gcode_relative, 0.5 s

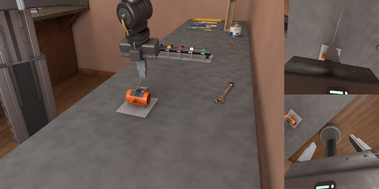R 369 -119 312, 0 0 -100, 0 -100 0, 110. L 440 242 83, -14 25 -96, 87 49 0, 0. Camera 954 -212 354, -67 59 -45, 66 75 -2

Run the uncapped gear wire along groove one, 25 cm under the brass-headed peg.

T2 G91 G1 X-6.0 Y-0.1 Z-23.6 A-1.0 B-0.7 C-0.1 S0.0
